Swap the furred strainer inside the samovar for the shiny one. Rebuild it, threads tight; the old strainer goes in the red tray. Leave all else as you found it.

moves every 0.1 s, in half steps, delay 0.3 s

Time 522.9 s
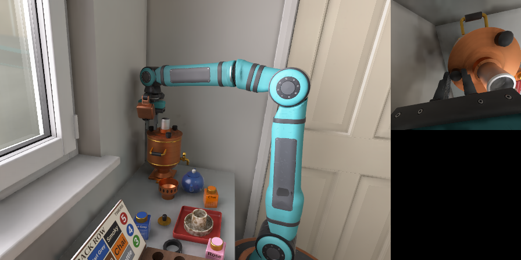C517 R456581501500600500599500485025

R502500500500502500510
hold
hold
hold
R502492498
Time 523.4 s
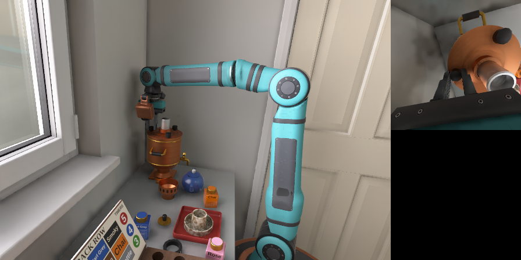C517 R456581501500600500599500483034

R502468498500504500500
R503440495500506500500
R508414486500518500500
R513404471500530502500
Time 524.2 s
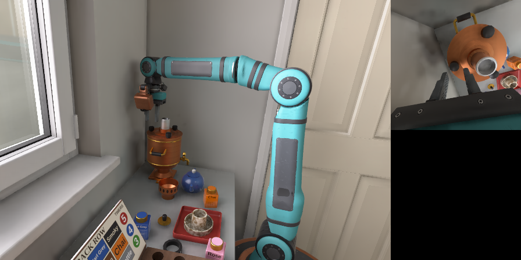C517 R457567497500600500595500470035

R545530369500586500500
R543542373500592500535
R540550380500594500500
R540554387499594502500
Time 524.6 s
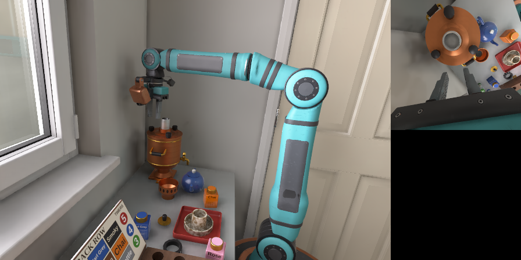C517 R463564479500600500576500435035

R539554391499592502500
R538554392499592502500
R538552394498594501500
R536554395498594500500
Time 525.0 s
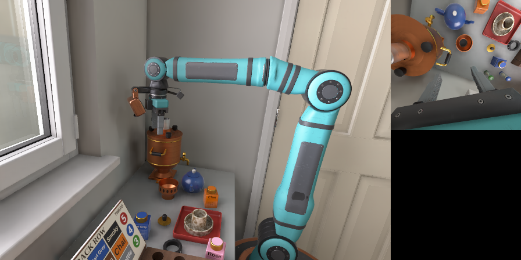C517 R470573458500600501530501405070

R537552396498594500500
R537554395500594500500
R537554392500594500500
R538556390498594501500
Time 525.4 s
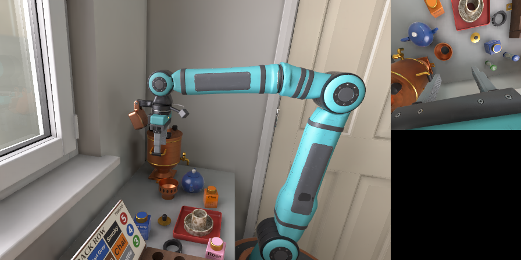C517 R477584437500600500467500405070

R538558387498592501500
R540558382499592501500
R540562379499590502500
R543568377497588501500
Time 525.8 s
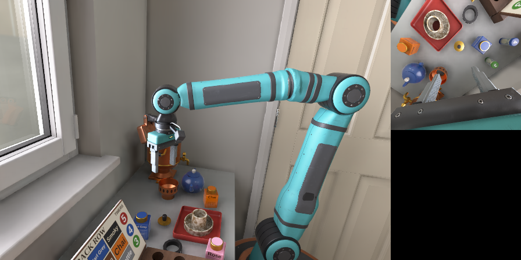C517 R482593421500600501426501432070

R540578384498580499500
R537586396498572499500
R525590425498556500500
R518584453498540500500
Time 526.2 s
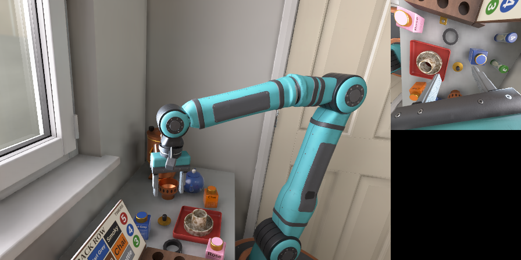C517 R489605400499600501402500480070

R509558478
R503528492
hold
hold
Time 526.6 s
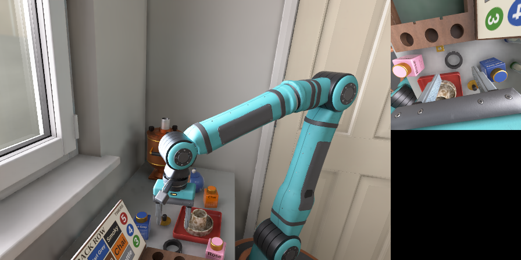C517 R493620387500600500401500512070

R502498500500502500500
hold
hold
hold
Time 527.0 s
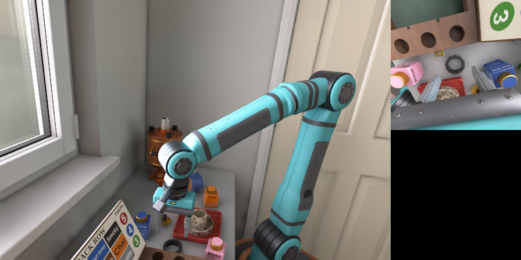C517 R493622387500600500401500514070

R504520501
R504544499
R504564499
R504568499
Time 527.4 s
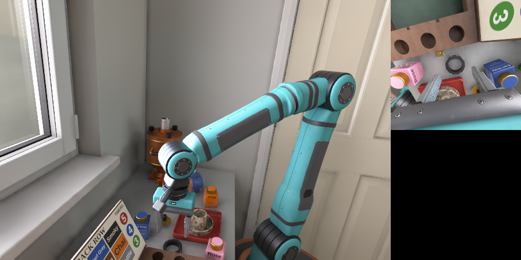C517 R493623387500600500401500515070

R504556499
R504540501
R502520500
R502508502
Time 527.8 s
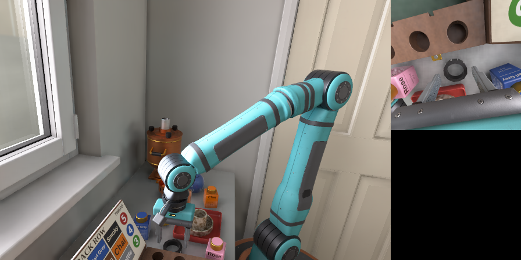C517 R494634387500600500401500515070

hold
R502500500500500500460
R502500500500500500460
R502500500500500500460
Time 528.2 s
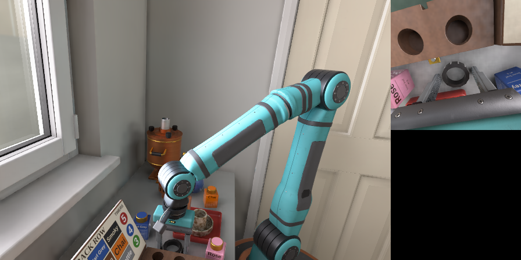C517 R494637387500600500401500515070

R502500500500500500490
R502500500500500500490
R502500500500500500490
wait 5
R502478502500498500500
R501454506500494500500
R498422525500482502500
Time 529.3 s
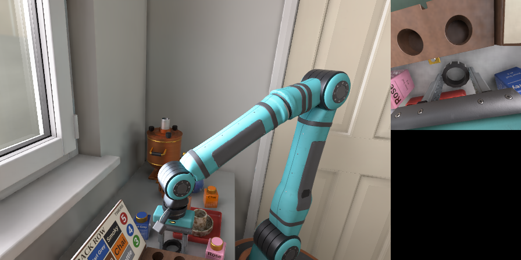C517 R494637387500600500401500515056

R493402549500468502500
R488390576500454500500
R483392595500444500500
R482396610500434500500
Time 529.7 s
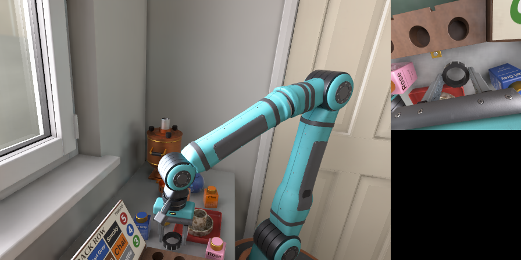C517 R493627390500600500400500505056

R479402616502428500500
R478404620502420500500
R478410621502416501500
R478410625502412501500
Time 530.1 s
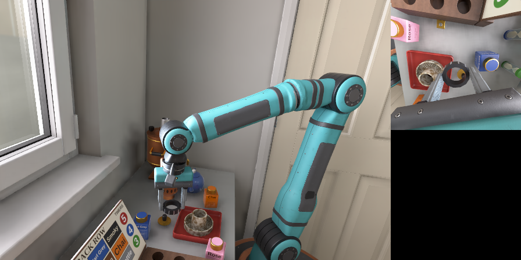C517 R490608408500600499405500468056

R479412625502410501500
R477412625502408501500
R477414625501406501500
R476414627503406501500
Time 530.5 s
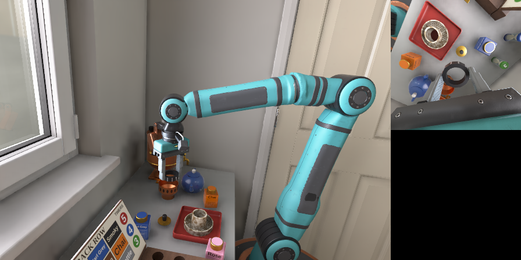C517 R486593429500600499433500425056

R477416628503408501500
R476416629502412499500
R478418632502414500500
R477422633502418500500
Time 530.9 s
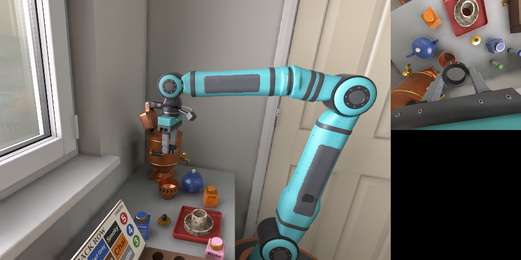C517 R481578451500600499483499401056

R476426632502422500500
R474434636502430500500
R475444633502438501500
R479468619501452498500
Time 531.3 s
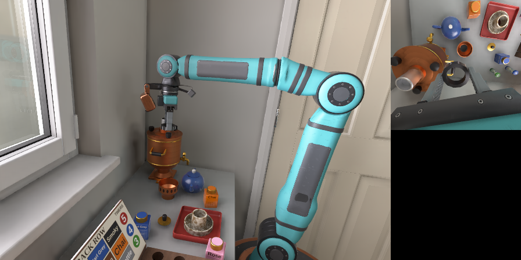C517 R477565474500600499533500406056

R485494593501464498500
R492524558501478498500
R496540528502486501500
R500532510
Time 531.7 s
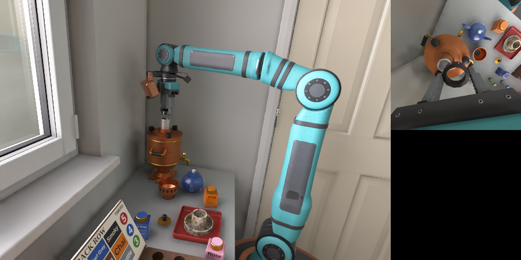C517 R473558494500600499561499421056

R500518503
hold
R501500498
hold
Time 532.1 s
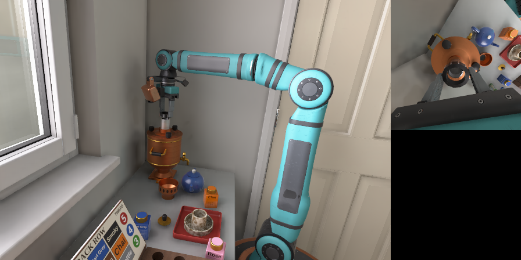C517 R472564498500600500566500425056

hold
R500498497
R498502499
R498506499
R498508499
R501510498
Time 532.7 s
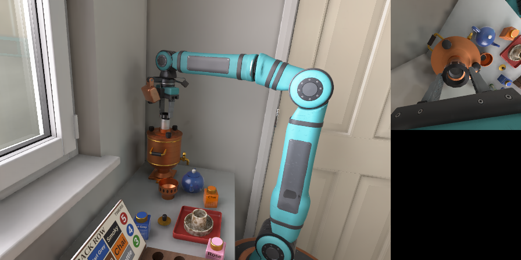C517 R472564498500600500566500425056

R501510498
R503512500
R503510500
R501510498
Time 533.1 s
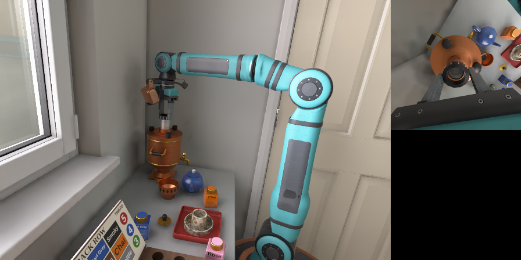C517 R472566498500600500566500425056

R501510498
R501512498
R503512500
R503510500
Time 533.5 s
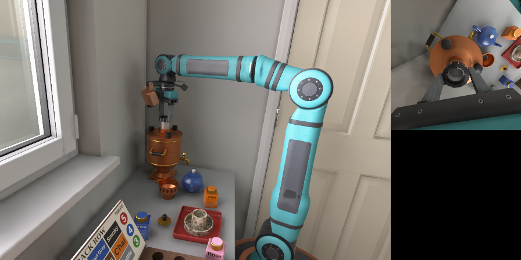C517 R472569498500600500566500425056

R503510500
R501510498
R501512498
R501512498
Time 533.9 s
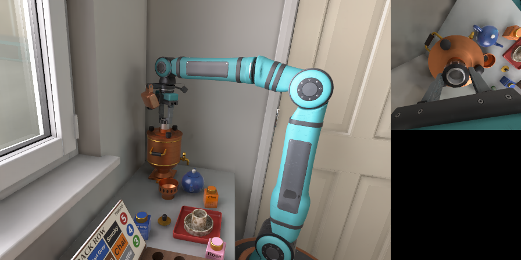C517 R472571498500600500566500425056

R501510498
R501510498
R503510500
R503512500
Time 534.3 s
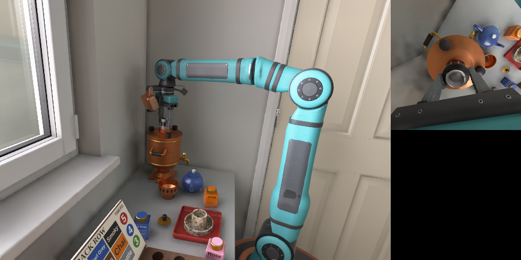C517 R472573498500600500566500425056

R503510500
R501506498
hold
hold
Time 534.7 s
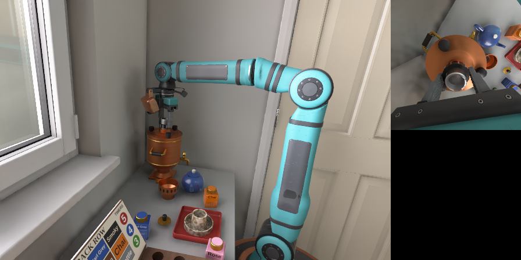C517 R472576498500600500566500425056

R501504498500546500500
R501504498500592500500
R501504498500628500500
R501504498500636500500
R502504499500640500500
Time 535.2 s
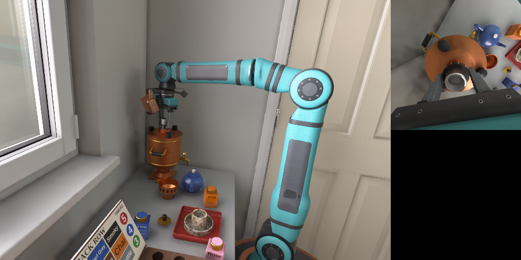C517 R472576498500600500555500416056

R502504498500640500500
R502504500500640500500
R502504499500638500500
R502504499500640500500
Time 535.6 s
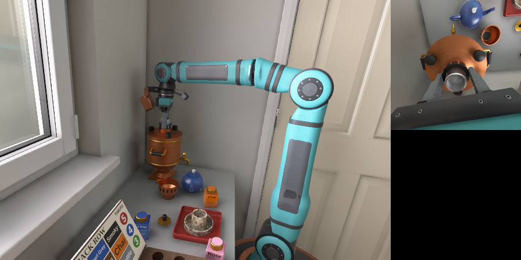C517 R472576498500600500477500403056

R501504499500640500500
R501504498500640500500
R501504498500640500500
R502504498500640500500
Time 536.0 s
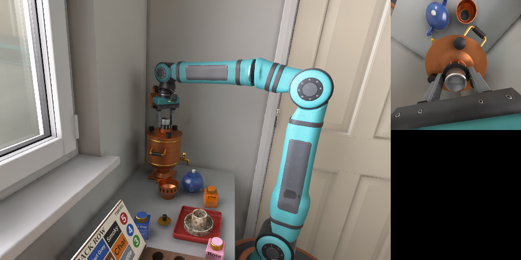C517 R472576498500600500408500461056

R502504500500640500500
R502504500500638500500
R502502499500638500500
R502502499500640500500
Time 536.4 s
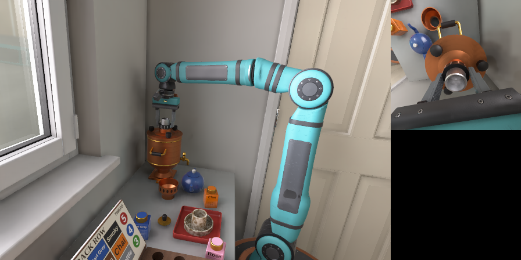C517 R472576498500600500409500542056

R501502498500640500500
R501502498500640500500
R503502499500632500500
R502502498500592500500
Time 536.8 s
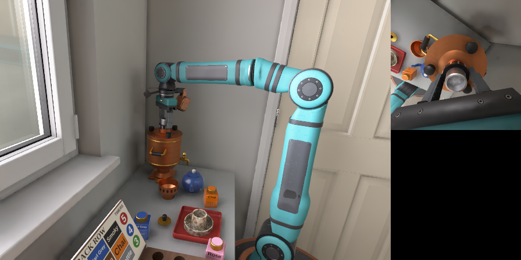C517 R472576498500600500461500592056

R502502500500548500514
hold
R502500499
hold
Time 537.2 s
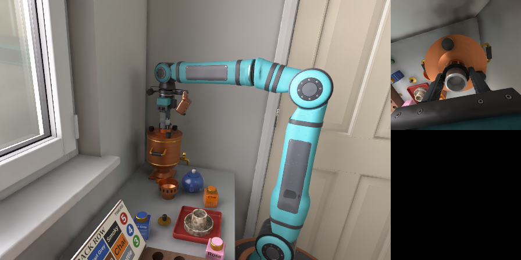C517 R472576498500600500528500596060

R501498497500494500500
R502498499500454500500
R502496499500410500500
R502496500500376500500
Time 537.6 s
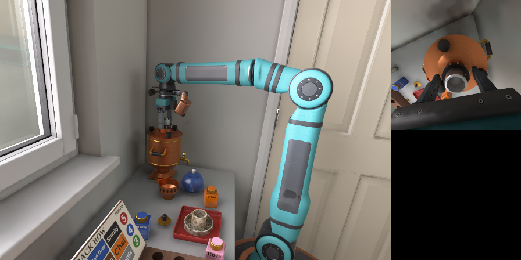C517 R472576498500600500531500595070

R502496498500366502500
R502498498500362502500
R503496499500362500500
R503496499502362501500
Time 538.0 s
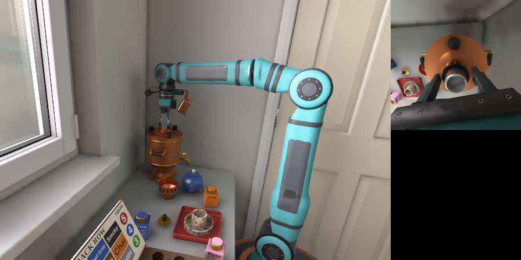C517 R472576498500600500479500598070

R500496500501362501500
R502498499500362500500
R502498499500362500500
R502498500500362500500
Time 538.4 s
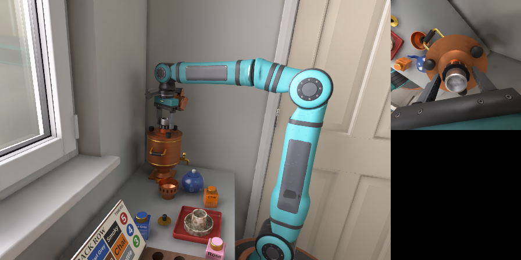C517 R472576498500600500413500550070

R502496500500362502500
R502496498500362500500
R503496499500362500500
R501498498500362500500
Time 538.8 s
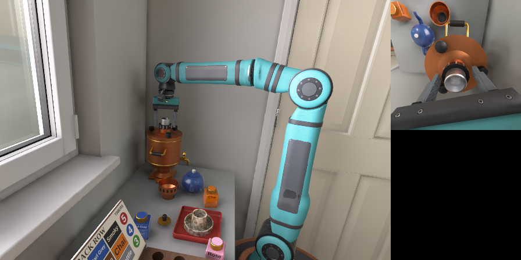C517 R472576498500600500405500469070

R501498499499362501500
R502498499500362500500
R502496499500362500500
R502496500500362500500
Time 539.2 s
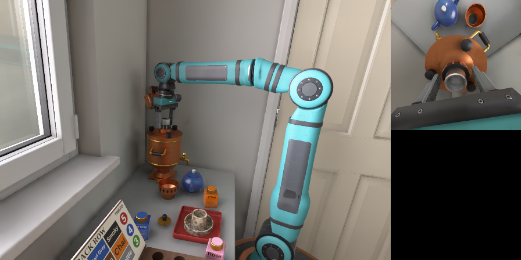C517 R472576498500600500459500409070

R502496500500370500500
R502498501499408502500
R503498499
hold
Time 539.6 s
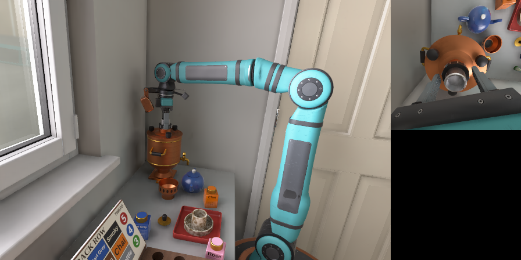C517 R472576498500600500540500408070

R501498498500498500460
R501498498500500500460
R501498498500500500460
R501498498500500500490
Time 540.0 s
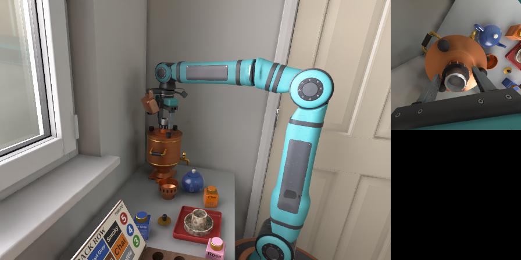C517 R472576498500600500566500425070

R501498498500500500490
R501498498500500500490
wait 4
R501500498500546500500
R501500498500594500500
R501500498500628500500
R503500499500636500500
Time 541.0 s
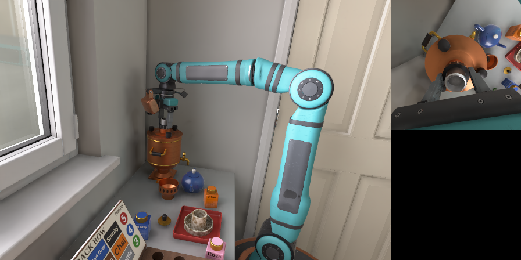C517 R472576498500600500565500424056

R502500499500638500500
R502500498500638500500
R502500500500638500500
R502500499500638500500
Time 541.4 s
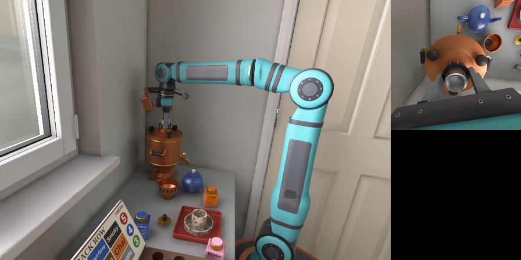C517 R472576498500600500497500400056

R502500499500638500500
R501500499500638500500
R501500498500638500500
R501502498500638500500
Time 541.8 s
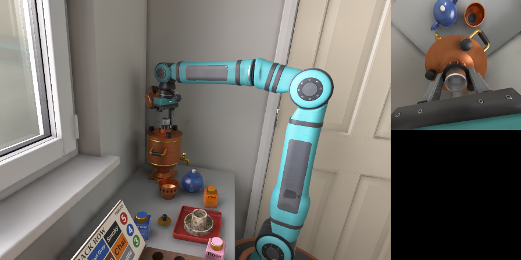C517 R472576498500600500424500435056

R502502498500638500500
R502502498500638500500
R502502500500638500500
R502502499500638500500
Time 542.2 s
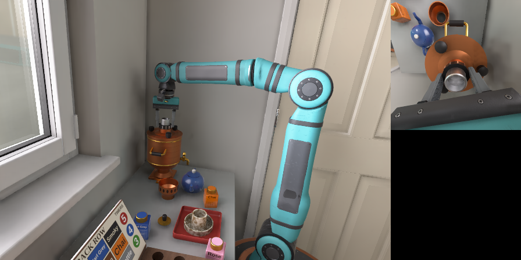C517 R472576498500600500401500513056

R502502499500638500500
R501502498500638500500
R501502498500638500500
R502502499500630500500
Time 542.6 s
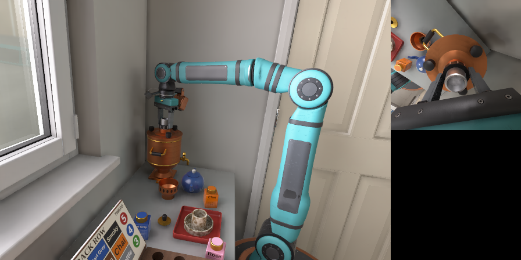C517 R472576498500600500452500588056

R502502498500592500500
R502502500500548500514
hold
hold
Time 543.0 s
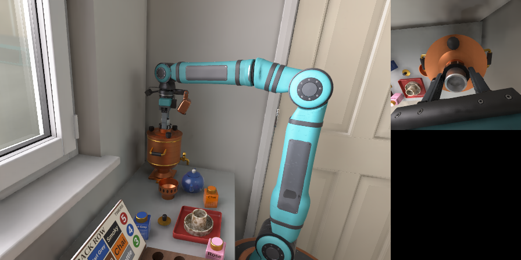C517 R472576498500600500519500598056

hold
R501498497500492500500
R501498497500454500500
R502498499500410500500
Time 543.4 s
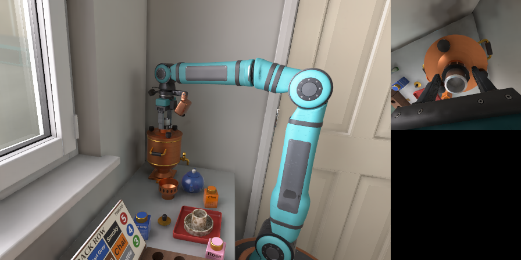C517 R472577498500600500532500595070

R502496500500376502500
R502496500500364502500
R502496498502362500500
R503498499502362501500
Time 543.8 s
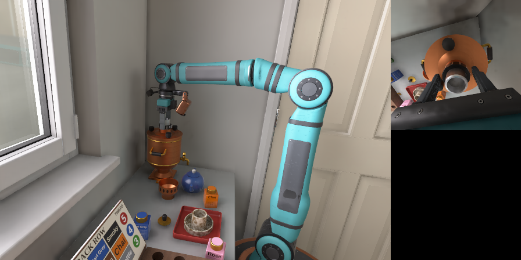C517 R472577498500600500499500600070

R501498498500362500500
R501498499500362500500
R502498499500362500500
R502498499500362500500
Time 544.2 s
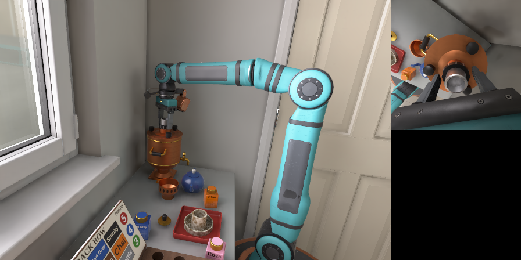C517 R472577498500600500426500567070

R502496500500362500500
R502498500500362502500
R502498500500362502500
R503498499499362502500
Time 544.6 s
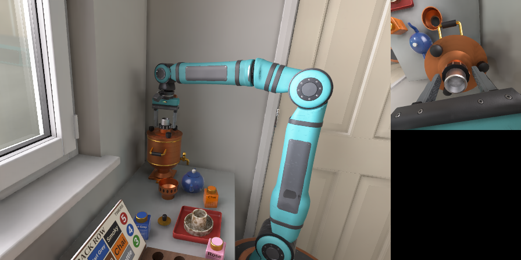C517 R472577498501600500401501489070

R503496500500362500500
R501496499500362500500
R502498499500362500500
R502498499500362500500
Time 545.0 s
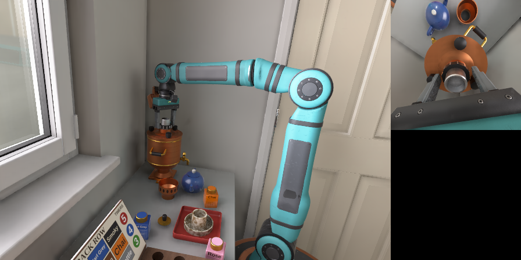C517 R472577498500600500441500419070

R502498500500362500500
R502496500500370500500
R503498499500410500500
R501498498500454500500
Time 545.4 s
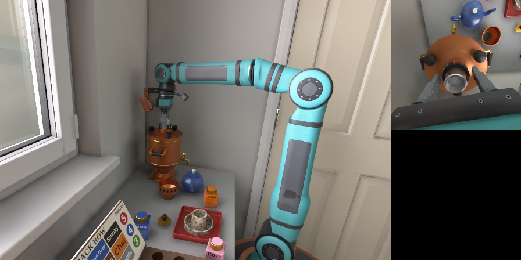C517 R472576498500600500531500405070

R501498498
R501498498499498502460
R503498500499500502460
R503498500500500500460
